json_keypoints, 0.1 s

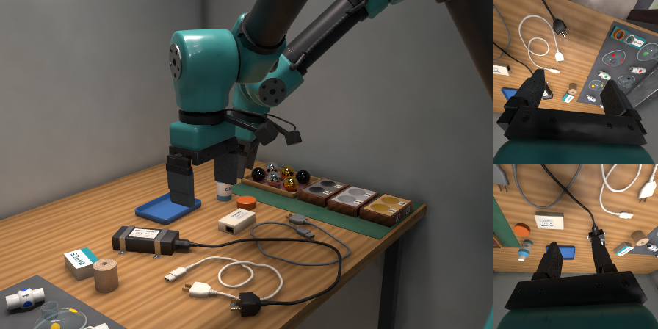R 648 -22 179, 17 6 -98, -26 96 2, 50. L 540 225 243, 0 0 -100, 0 100 0, 94. Camera 63 812 545, 53 -78 -34, -83 -56 0
{"right": {"points": [628.0, -29.7, 296.9, 657.5, -56.0, 178.3, 638.9, 11.7, 179.5]}, "left": {"points": [539.7, 225.1, 363.1, 539.7, 282.0, 243.1, 539.6, 168.0, 243.1]}}

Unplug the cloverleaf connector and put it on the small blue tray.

{"right": {"points": [648.3, 4.2, 269.4, 685.6, -18.3, 152.2, 662.8, 48.2, 153.3]}, "left": {"points": [539.6, 225.3, 363.1, 539.6, 282.1, 243.1, 539.5, 168.1, 243.2]}}
